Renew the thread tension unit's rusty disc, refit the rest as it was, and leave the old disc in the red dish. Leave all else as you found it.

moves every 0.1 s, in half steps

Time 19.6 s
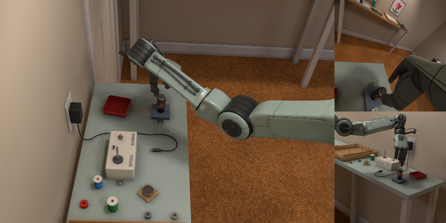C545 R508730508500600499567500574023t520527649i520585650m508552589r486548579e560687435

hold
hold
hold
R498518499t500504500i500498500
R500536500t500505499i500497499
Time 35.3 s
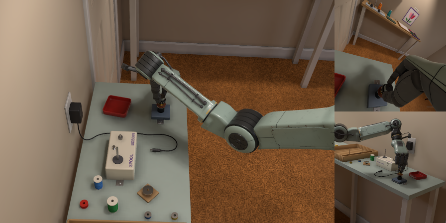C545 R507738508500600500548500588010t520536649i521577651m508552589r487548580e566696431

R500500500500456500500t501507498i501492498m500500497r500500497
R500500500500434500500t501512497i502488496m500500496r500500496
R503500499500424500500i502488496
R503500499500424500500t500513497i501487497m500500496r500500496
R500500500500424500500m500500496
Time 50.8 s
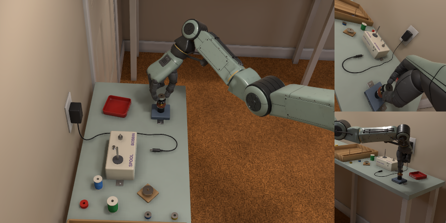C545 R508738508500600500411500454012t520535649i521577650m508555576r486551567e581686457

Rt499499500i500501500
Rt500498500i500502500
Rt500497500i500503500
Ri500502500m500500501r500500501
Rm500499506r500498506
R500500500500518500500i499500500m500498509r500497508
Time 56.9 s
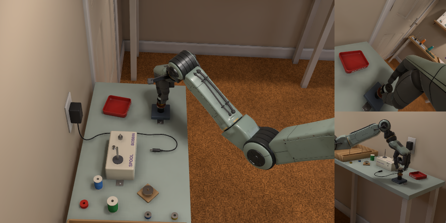C545 R508737508499600500479500598015t519532649i520581650m508552588r487549579e582711428

R500502500501576496500
R498500499499578496500
R499500497499578497500t500501500i500499500
R498498499501556498500t500504500i500495500
R498498499501530498500t500505500
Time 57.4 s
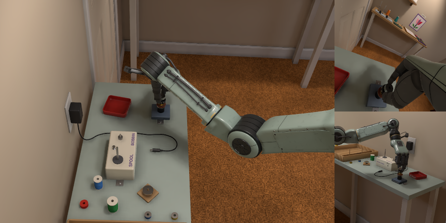C545 R507737508499600501540500592012t520534649i521578650m508552589r487549579e569700430

R501498498499508497500t500504500i501494500
R503498499499492497500t500501500i500498500
R502500501500464500500t500505499i501493498m500500499r500500499
R500500500500436500500t501509497i502489496m500500496r500500496
R501500498500424500500t501512497i502487496
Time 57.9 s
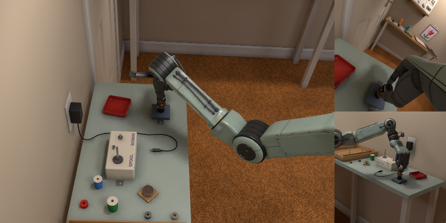C545 R508737508501600500510500600009t520536648i521575650m508552587r487549577e573704429

R500500500500422500500m500500496r500500496
R500500500499422502500m500500496r500500497
R500498500499424502500t500512497r500500497
R500500500499426502500m500500496r500501497
R500500500499426502500
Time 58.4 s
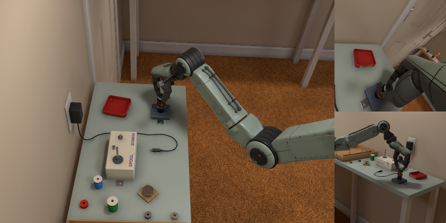C545 R507737508501600500448500585008t520536648i521575650m508553582r487549572e585712430

R500500500499426502500m500500496r500501497
R500500500499426502500
R500500500497426501500m500501497r500501497
R500500500497424501500
R502500501497424501500
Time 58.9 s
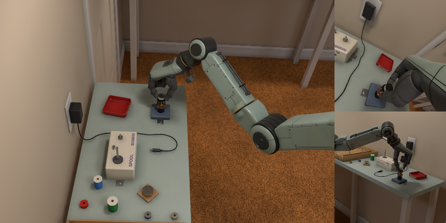C545 R508737508500600500403500524009t520537648i521575650m508554576r486551568e588708440

R500498500499426502500
R500498500500432500500
R499498502498436499500
R500500500498440499500t500510497i502489497m500500499r500501500
R500498500497452501500t500504499i501496499
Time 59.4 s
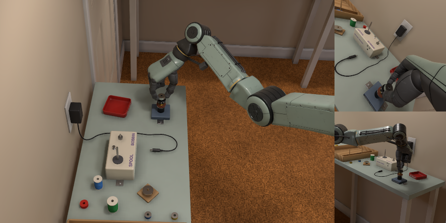C545 R508737508500600501407500464009t520536648i521575650m508554576r486551568e584693453

R500498500497468501500t499500500i500501500m500500501r500499500
R500500500500484500500t500499500m500500501r500499500
R500500500500494500500
Rt500499500i500501500
Rt500498500i500502500
Rt500497500i499503500
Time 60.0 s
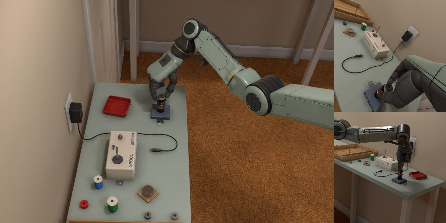C545 R508737508500600500411500454013t521534649i521578650m508554577r486550568e582686457

R500498500500502500500m500500501r500500501
R500498500500518500500t499499500m500499506r500499506
R500500500501538498500m500499505r500498507
R501502498500550500500m500499509r500498508
R501500498500554500500r500499506
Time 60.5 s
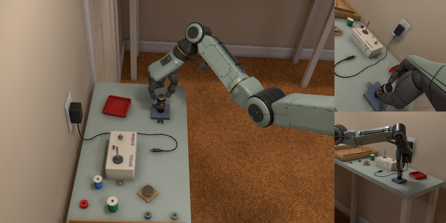C545 R507737509500600500403500477016t520532649i520581650m508552583r487548575e585695451

R501502498500562500500m500500506
R498500499500570500500
R498500499500574500500r500500501
R500500500500574500500
R499502497501574498500
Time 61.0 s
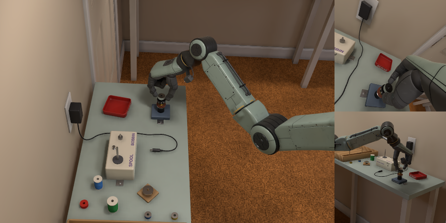C545 R508737508500600499409500541016t520532649i520581650m508552589r487548579e588709438

R498502499503574499500
R498500499503572499500
R500500500501572498500
R500500500501574498500m500501501
R498500499501574498500
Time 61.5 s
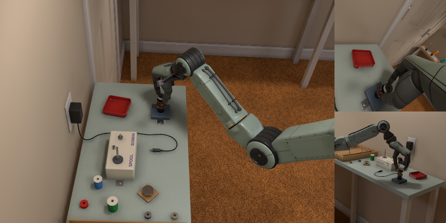C545 R508737508499600499451500587016t520532649i520581650m508552589r487548579e584712429

R498500499501574498500m500500501
R499502497501574498500
R498500499501574498500t500501500i500499500
R500500500499558497500t500504500i501495500
R500498500499532497500t500505500i501494500
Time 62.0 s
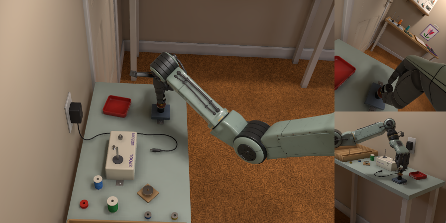C545 R507737508499600500517500598015t520532649i520580650m508552590r487548579e572704429

R501500498501508498500t500505500i501494500
R501500498501492498500t500502499i500498499
R500500500499468497500t501506498i501493498m500500498r500501498
R500500500498442499500t501510497i502488496m500499496r500500496
R500500500500428500500t500512497i502487496
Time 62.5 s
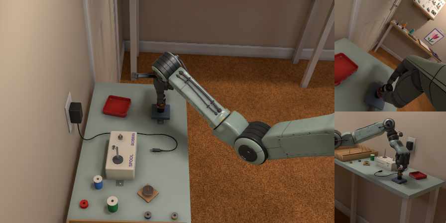C545 R507737508500600499502501600009t520536648i521576650m508552588r487549577e576707428

R502498501502426501500t500512497m500500496r500500497
R500498500499426502500m500500496r500500497
R500500500499426502500m500500496r500500497
R502500501499426502500m500500496r500501497
R502498501499426502500m500500496r500501497
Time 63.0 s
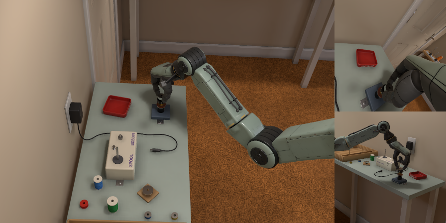C545 R507737508501600500437500578009t520536648i521575650m508552582r487549572e586712431

R502498501499426502500
R502500501499426502500m500500497r500501497
R502498501498426499500
R501498503498424499500m500501498r500501498
R501500503497424501500
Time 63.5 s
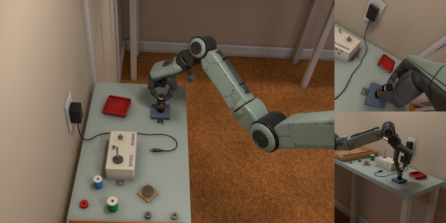C545 R508737508501600501402501519009t521536648i521575650m508552577r487550568e588705442

R501498503499430502500m500502499r500501499
R499498502499434502500
R500498500498438499500t499510497i501490497
R500498500498452499500t499504499i500496499m500499500
R499498502497468501500t500499500i500501500r500499500
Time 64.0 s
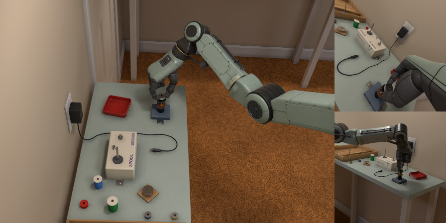C545 R508737508500600500408500462010t521536648i521575650m508554576r486551567e583690455

R502498501500500500500
R502498501500534500500i500501500
R501500498500550500500t500499500
R500500500500552500500t500498500i500501500
R500502500500560500500i500501500
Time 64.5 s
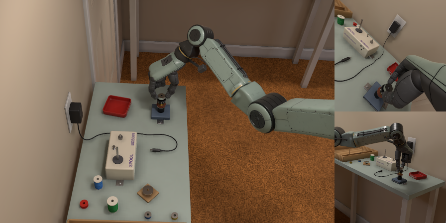C545 R508737508500600500401500487013t521534648i521578650m508553576r486550568e586698449

R500502500500570500500
R499500497500574500500m500500502r500500502
R499500497500574500500t500499500i500501500m500499507r500499506
R498500499500574500500t499499500m500499508r500498507
R500500500503572499500i499501500m500500507r500498507
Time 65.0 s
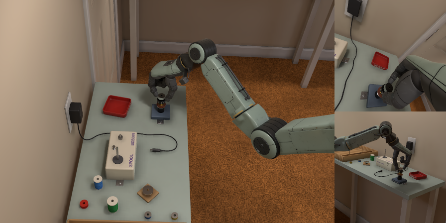C545 R508737508499600499415500553015t521532648i521580650m508552582r487549573e588710436

R500502500503572499500m500500503r500499506
R498502499501572498500m500500503
R498500499501574498500m499500503
R498500499501576498500r500500501
R498500499501576498500m500501502
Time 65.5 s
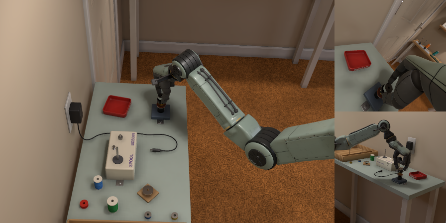C545 R508737509499600500470500595015t520532648i520580650m508552588r487548579e582711429

R499500497501576498500m500501502
R498500499499576497500
R498500499499576496500
R498500499499570496500
R501500498499564497500
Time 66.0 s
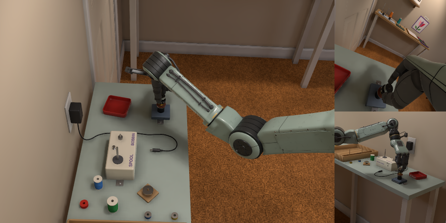C545 R507737509499600500539500592016t520532648i520580650m508553589r487548579e568699430

R501498498501558498500t499501500i500498500
R501496498501542498500t500504500i501495500
R500496500498522499500t500504500
R500496500498502499500t500504500i501495500
R500498500500488500500t499500500i500498500
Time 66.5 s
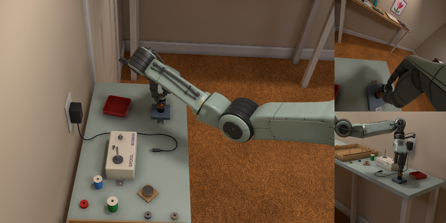C545 R508737508500600500565500576011t520535649i521577651m508553589r487548579e561689434

R500500500500476500500t500505498i500494498m500500499r500501499
R501500498500468500500t501510498i501490497m500500496r500500497
R501498498500464500500t501512497i502488496r500500496
R500496500500460500500m500500496
R500496500500446500500t499512497i502487496m500500496r500500497
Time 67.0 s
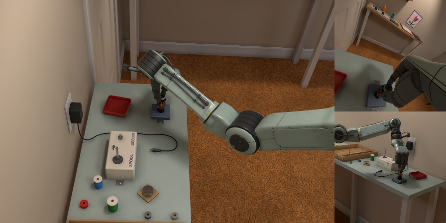C545 R508737508500600500540500592009t521536648i521576650m508553585r487548575e567698430

R500496500502430501500m500500496r500500497
R500496500501422503500m500500496r500500497
R500496500499422502500m500500496r500501497
R502498501500424500500
R502498501499426502500m500500497r500501497
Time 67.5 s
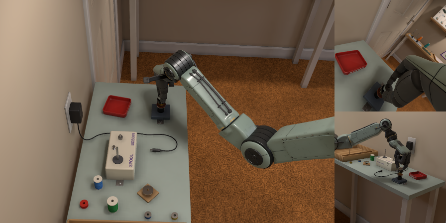C545 R507737508501600500478500598009t520536649i521575650m508553579r487549571e581710428

R500496500499426502500
R500498500499426502500m500501497r500501498
R502498501499426502500
R502496501499426502500r500502499
R500498500497426501500
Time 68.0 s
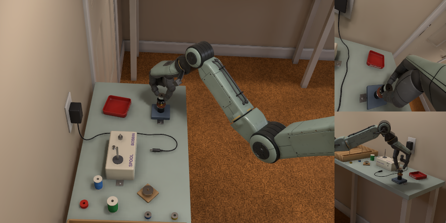C545 R508736508500600501416500554010t520536648i521575650m508554576r487551568e588711435

R500500500497426501500
R501500503498424499500
R502500501498426499500
R500500500497432501500
R502500501497436501500
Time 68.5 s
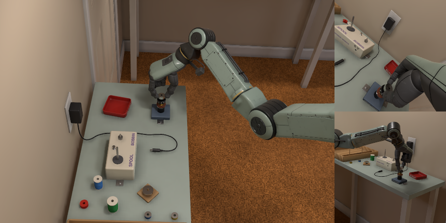C545 R507736508500600501401500488010t520536648i521575650m508554576r487552568e586699449

R500498500498442499500
R500498500498456499500
R500498500498472499500
R500494500
R500490500499496497500
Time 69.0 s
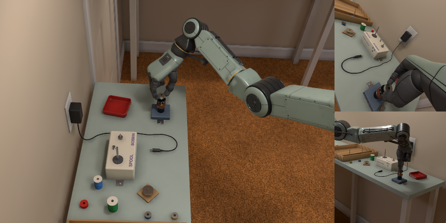C545 R507736508499600501411500455010t520536649i521575650m508554575r487552568e582687456

R500490500
R500490500
R503490499
R502490501
R500494500
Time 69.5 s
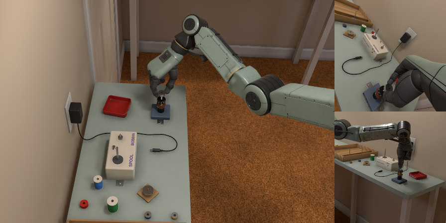C545 R508733508500600500411500454010t519536648i521575650m508554576r487552568e581685457

hold
hold
R502498501500502500500
R505490510500506500500
R508484522500514500500t502512497i502488497
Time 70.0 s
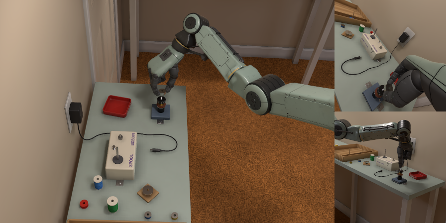C545 R508732510500600500410500457010t519536648i521575650m508554575r487552568e581685457

R509486524500534500500
R510496520500554500500
R511500523500562500500
R511500531500564500500
R513500536502564501500
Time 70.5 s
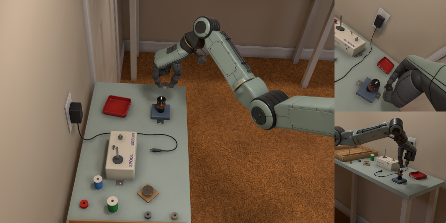C545 R511730518500600499400501509010t520536649i521575650m508554575r487552568e587696452

R515502537502564501500
R513506532502564501500
R511510529500564500500
R510516527501562498500
R508526526503556499500
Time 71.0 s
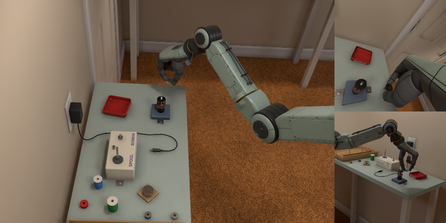C545 R515733526500600499423500563010t520536649i521575650m508554575r487552568e589703446

R508556522503534499500
R506582515
R504586508
R501576503
R500556500
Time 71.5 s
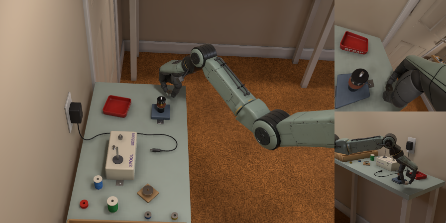C545 R516753529500600500429501571010t520536649i521575650m508554575r487552568e590706443

R501536498t501509498i501491498
R501520498t500503499i500497499
Rt500499500i500500499
Ri500501500
Rt500499500
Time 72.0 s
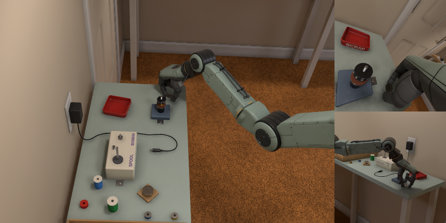C545 R516756529500600500429500571012t519534649i521577650m508554575r487552568e590707442

Ri500501500
R500498500t500497500i500502500
Rt500496500i499504500m500499504r500499503
Rm500498508r500499506
Rm500498509r500499506
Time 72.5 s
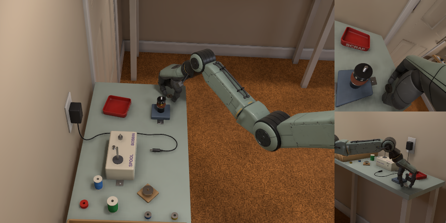C545 R516756529500600500429500570017t519530649i520582650m508552581r487551572e590707442

R501498498m500500507r500499506
R501486498m500501506r500498505
R500472500t500499500i500501500m500500503r500498505
R499454502t500496500i499504500m500500503
R500442500t500495500
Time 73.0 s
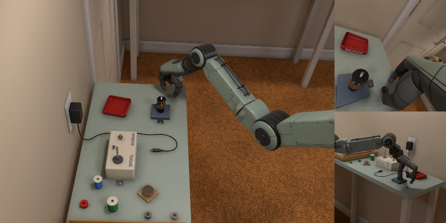C545 R516749529500600500429500570021t519528649i520584650m508552589r487548579e590707442

R499426496
R496418488
R486428468
R477446444
R471472429
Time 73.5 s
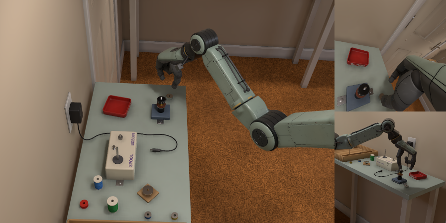C545 R512731520500600501429499571025t519525649i519586650m508552590r487548580e587706441

R470492427
R476510439
R484522459
R492536480
R496544492
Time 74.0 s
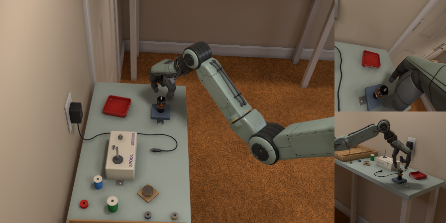C545 R508736509500600500429500571025t519525649i519586650m508552590r487548580e586711433

R500540500
R500528500t500503500i500496500
R500516500t500506500i501493500
R500506500t500509500i501493500
Rt500511500i501493500
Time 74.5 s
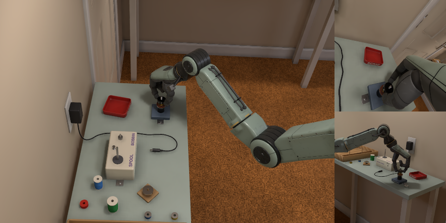C545 R508742508500600500429500570016t519531649i520580651m508552590r487548580e588713432

Rt500504500i500494500
Rt501500499i501494498
Rt501504498i502490497m500500497r500501497
R500498500t501510497i502489496m500499496r500500496
R500480500
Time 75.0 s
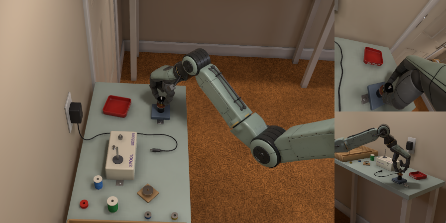C545 R508741509500600500429500571013t520532648i521577650m508552586r487548576e588713432

R501462498i501490498m500500496r500500497
R501450498m500500496r500500497
R503450503m500500496r500500497
R510462527m500500496r500501497
R520480553m500500496r500501497
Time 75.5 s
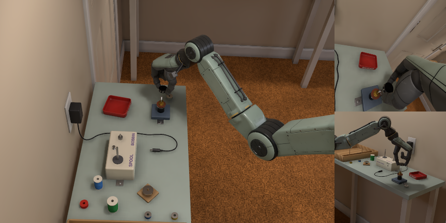C545 R509730512500600500429500570013t520532648i521577650m508552580r487549572e586709435

R529502575
R534522587m500501497r500501497
R529554571
R520580547
R510586520m500501499r500502499
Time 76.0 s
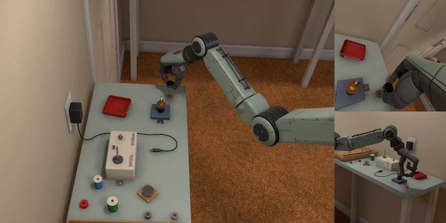C545 R516742530501600499429501570014t520532648i521577650m509553577r487550568e589704444

R503578505
R501560498
R501540498t500507499i501492498
R498520499t500502499i500497499
Rt500499500i500501500r500499500
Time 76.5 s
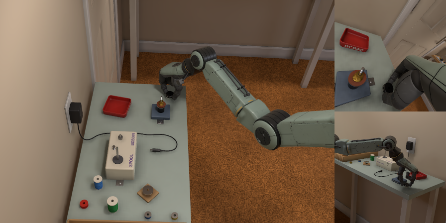C545 R516754530500600500429500570015t519531648i520578650m509554576r487552568e590707443

hold
Ri500501500
Rt500499500i500501500
Rt500497500i499503500
Rt500495500i499506500m500499504r500499503
Rm500500507r500499506
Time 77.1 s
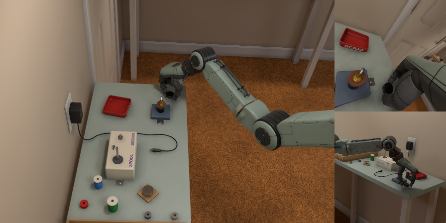C545 R516754530500600500429500570020t519529648i520581651m509554576r487551568e590707443

Rt500498500m500500507r500499506
R500496500t500501500m499500507r500499507
R500486500m499499506r500499506
R500470500t500502500i500495499m500500505r500499505
R501446498t500504500i501495499m500500503
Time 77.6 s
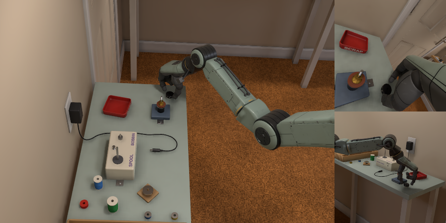C545 R516751530500600500429500570022t519527648i520585650m508552588r487549579e590706443

R499426496
R492414480i500497500r500500499
R484416459499500502500t500499500i499500500r500499500
R474444432503500503500t500499500r500499500
R468478413503500503500t500504499i500496499m500500499r500500499
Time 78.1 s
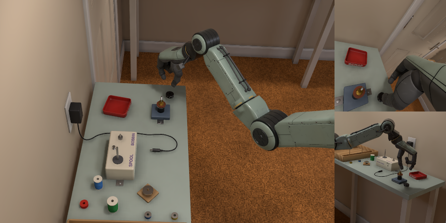C545 R513731522498600502429497571018t519530648i520581650m508552589r487548580e588707440

R468506420503500503500t500500501i500499500m500500501r500501500
R476522441t500500501
R487534468t500504500i500497500m500500499r500500499
R497540491t500501500i500501500m500501500r500500501
R500540500r500500501
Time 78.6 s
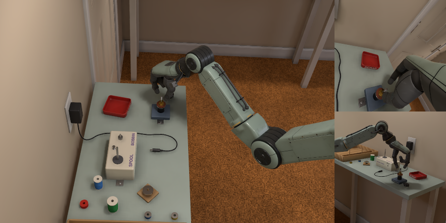C545 R508737508497600504429495571013t520533649i520579650m508552589r487548579e589714431

R502536501m500500501r500500501
R500526500
R500518500t500502500i500499500
R500510500t500506500i500496501
hold
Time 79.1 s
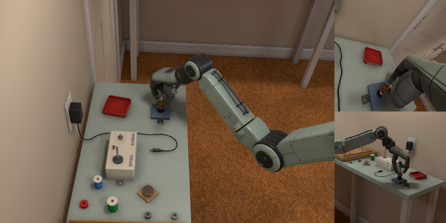C545 R508743509497600503429496571014t519533649i520580650m508552590r487549580e590715429

R500502500t500505500i500495500
Rt500505500i501493500
Rt500505500i501493500
Rt500500499i501493500
R501498498t500503498i500496498m500500499r500500499
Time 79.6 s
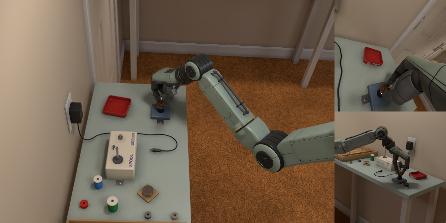C545 R508743509497600503429495571004t519539649i521572651m508552590r487549580e590715429

R501488498t501507498i501494497m500500497r500500497
R500476500t501509498m500500496r500500496
R500462500i501494498m500500496
R500454500i501493498m500500496r500500497
R500454500m500500496r500500497
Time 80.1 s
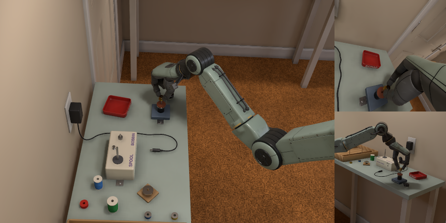C545 R508736508497600504429495571002t520541648i521571650m508553584r487549575e589714431

R497460503m500500496r500500497
R487472521m500500496r500501497
R475480542m500500496r500501497
R466494562
R459502573m500501497r500501497
